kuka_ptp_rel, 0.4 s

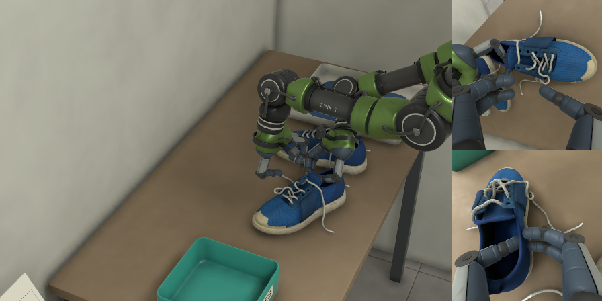R joints -14 12 52 57 -78 12, 498 38 53, 37 55 -75, 82 -57 -1, 1, tips 0 -13 126, 12 3 128, -12 7 130. L joints -10 16 72 -14 -84 -109, 533 111 130, -23 -36 -90, 44 79 -43, 34, tips 0 27 129, 12 -25 130, -12 -24 130. Torso joints 822. Base. Camera 23 1438 1213, 37 -72 -59, -89 -45 -1

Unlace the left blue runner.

R: GRIP(0.0)
L: PTP_REL {A1 -2.26, A2 -10.44, A3 9.93, A4 -7.19, A5 11.46, A6 7.33}
L: GRIP(18.3)
L: SET_thumb({thumb_x 0.0, thumb_y -11.0, thumb_z -0.1})
L: SET_index({index_x 0.0, index_y 9.9, index_z 0.2})
L: SET_middle({middle_x 0.0, middle_y 7.5, middle_z -0.2})
